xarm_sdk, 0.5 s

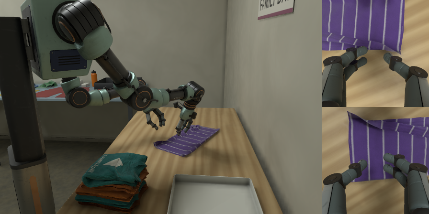R 569 -42 99, -2 37 -93, 93 34 11, 30, tips 0 -24 146, 12 23 147, -12 23 147. L 522 96 98, 27 -39 -88, -93 -34 -13, 30, tips 0 24 146, 12 -22 147, -12 -23 147. Base. Camera -143 -975 565, 52 81 -28, 84 -54 -3
right.set_servo_cartesian([568.8, -42.4, 99.2, 173.2, -20.6, 112.6])
right.set_gripper_position(200)
right.move_thumb(0.0, -24.0, 145.8)
right.move_index(11.5, 22.9, 146.9)
right.move_middle(-11.5, 22.7, 146.9)
left.set_servo_cartesian([521.6, 96.3, 98.4, -171.3, -27.1, -73.7])
left.set_gripper_position(200)
left.move_thumb(0.0, 24.0, 145.6)
left.move_index(11.5, -22.5, 146.7)
left.move_middle(-11.5, -23.0, 146.7)
base.move(0.0, 0.0, 0.0)

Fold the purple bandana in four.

right.set_servo_cartesian([566.8, -45.4, 100.4, 173.0, -20.8, 112.7])
right.move_thumb(0.0, -23.2, 145.8)
right.move_index(11.5, 22.6, 146.8)
right.move_middle(-11.5, 22.8, 146.8)
left.set_servo_cartesian([519.5, 93.3, 100.0, -171.1, -27.0, -73.8])
left.move_thumb(0.0, 24.1, 145.6)
left.move_index(11.5, -21.7, 146.6)
left.move_middle(-11.5, -22.3, 146.5)
base.move(-32.4, -53.4, 0.0)
